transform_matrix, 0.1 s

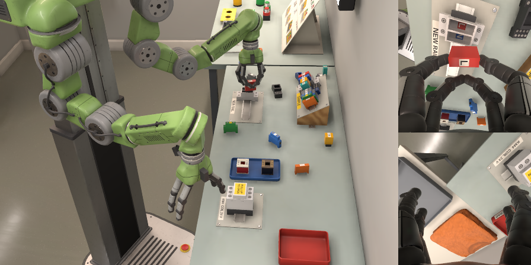R 486 -206 193, 0 0 -100, 35 94 0, 126, tips 18 -74 147, 18 74 147, -18 74 147, -18 -74 147. L 285 500 104, 8 -12 -99, 80 60 0, 37, tips 18 25 146, 18 -28 146, -18 -4 146, -18 5 146. Base. Camera 1037 -947 1142, -46 64 -62, 84 53 -7
right matrix: -0.939 0.345 0.000 0.486 0.345 0.939 0.000 -0.206 0.000 0.000 -1.000 0.193; gripper: 0.126; thumb: 0.018 -0.074 0.147; index: 0.018 0.074 0.147; middle: -0.018 0.074 0.147; ring: -0.018 -0.074 0.147
left matrix: -0.592 0.801 0.084 0.285 0.793 0.598 -0.118 0.500 -0.145 -0.004 -0.989 0.104; gripper: 0.037; thumb: 0.018 0.025 0.146; index: 0.018 -0.028 0.146; middle: -0.018 -0.004 0.146; ring: -0.018 0.005 0.146
base: 0.000 0.000 0.000

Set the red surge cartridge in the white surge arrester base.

right matrix: -0.939 0.345 0.001 0.486 0.345 0.939 -0.001 -0.206 -0.001 0.000 -1.000 0.193
left matrix: -0.446 0.893 0.057 0.264 0.884 0.450 -0.124 0.514 -0.137 -0.005 -0.991 0.102; gripper: 0.022; thumb: 0.018 -0.005 0.132; index: 0.018 0.016 0.123; middle: -0.018 0.036 0.115; ring: -0.018 -0.036 0.114
